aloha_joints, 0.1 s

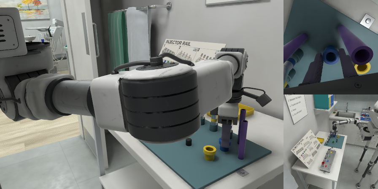R joints 81 98 -91 104 -83 87 81, 677 -233 34, 0 0 -100, -84 -54 0, 32. Torso joints 611. Base. Camera 155 -544 370, 57 76 -32, 79 -61 -5
[1.405, 1.703, -1.586, 1.824, -1.445, 1.523, 1.415, 0.29, 0.611, 0.000, 0.000, 0.000]

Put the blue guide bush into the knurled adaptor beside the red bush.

[1.404, 1.717, -1.570, 1.827, -1.428, 1.535, 1.420, 0.23, 0.611, 0.000, 0.000, 0.000]
